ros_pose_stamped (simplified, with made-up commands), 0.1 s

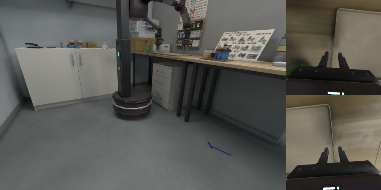R 577 -274 803, 0 0 -100, 1 -100 0, 32. L 572 283 803, -1 0 -100, 1 -100 0, 32. Base. Camera -662 -1427 868, 46 81 -37, 87 -49 2
right_pose: {position: {x: 0.5768, y: -0.2735, z: 0.8030}, orientation: {x: 1.000, y: 0.003, z: 0.001, w: 0.000}}
right_gripper: {position: 0.0318}
left_pose: {position: {x: 0.5718, y: 0.2830, z: 0.8031}, orientation: {x: 1.000, y: 0.004, z: -0.004, w: 0.002}}
left_gripper: {position: 0.0318}
base: {forward: 0.0000, left: 0.0000, turn_left: 0.000}

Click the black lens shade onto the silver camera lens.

right_pose: {position: {x: 0.5758, y: -0.2735, z: 0.8462}, orientation: {x: 1.000, y: 0.002, z: 0.000, w: 0.000}}
right_gripper: {position: 0.0498}
left_pose: {position: {x: 0.5716, y: 0.2836, z: 0.8469}, orientation: {x: 1.000, y: 0.004, z: -0.005, w: 0.002}}
left_gripper: {position: 0.0498}
base: {forward: -0.0003, left: 0.0000, turn_left: 0.000}
